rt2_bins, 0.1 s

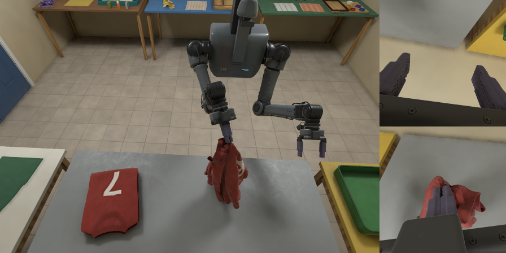R 673 -84 1240, 73 30 -62, 38 -93 0, 2. L 614 340 1068, 76 0 -64, 0 100 0, 94. Base. Camera 1201 -210 1937, -64 -4 -76, -6 100 0

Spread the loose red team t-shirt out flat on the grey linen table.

0 128 128 135 128 128 128 246 128 128 128 128 128 128 0 128 128 128
